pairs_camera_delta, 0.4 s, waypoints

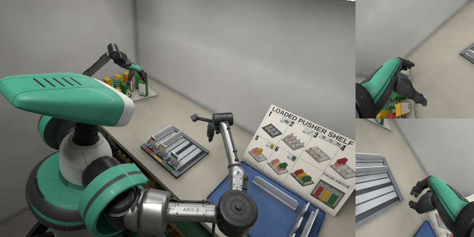R 151 86 954, -7 77 64, 15 -62 77, 16, tips 15 32 124, 23 62 126, 6 63 125, -10 40 66, -21 39 60. L -226 -191 1139, -6 80 60, -75 36 -55, 96, tips 15 12 123, 21 -106 124, 4 -106 125, -13 -107 122, -28 -104 102. Base. Camera 772, 6 -80 -60

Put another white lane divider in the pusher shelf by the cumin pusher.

R: position x=+81 y=+49 z=-40 rotation rx=-2.6 ry=+20.8 rz=+15.7 grip=-1 thumb thumb_x=+0 thumb_y=+0 thumb_z=+0 index index_x=+0 index_y=+0 index_z=+0 middle middle_x=+0 middle_y=+0 middle_z=+0 ring ring_x=+0 ring_y=+0 ring_z=+0 little little_x=+0 little_y=+1 little_z=+0 | L: position x=+0 y=+0 z=+0 | base forward=+0 left=+0 turn_left=+0.0
